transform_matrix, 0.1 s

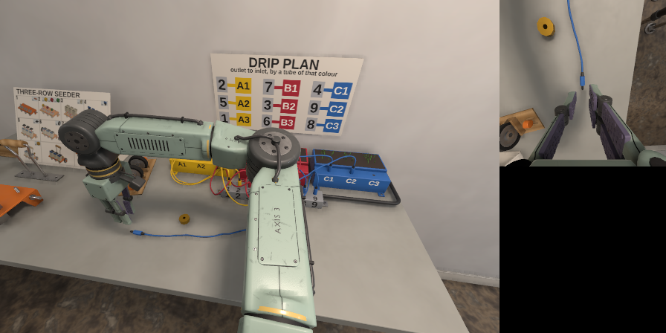R 563 399 95, 0 6 -100, -100 6 0, 21. Base. Head 9 38. Camera 241 14 549, 78 12 -62, 16 -99 0
matrix: -0.060 -0.998 0.002 0.563 -0.996 0.060 0.058 0.399 -0.058 0.002 -0.998 0.095; gripper: 0.021
base: 0.000 0.000 0.000
head: 0.158 0.665

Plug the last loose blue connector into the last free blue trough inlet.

matrix: -0.058 -0.998 0.004 0.564 -0.996 0.058 0.067 0.402 -0.067 0.000 -0.998 0.084
